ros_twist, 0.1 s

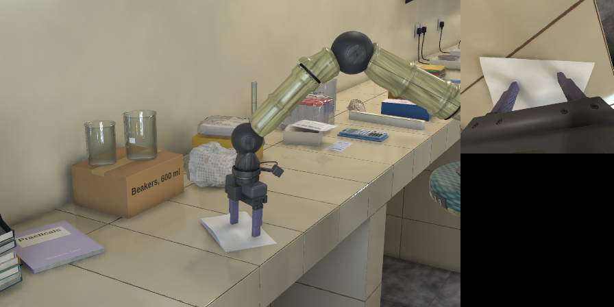R 638 -110 15, 2 -3 -100, -41 91 -4, 79. Camera 973 1326 638, -20 -94 -28, -98 21 -1

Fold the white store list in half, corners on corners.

twist: {linear: {x: 0.016, y: -0.044, z: 0.008}, angular: {x: 0.00, y: 0.00, z: 0.00}}
gripper: {position: 0.100}
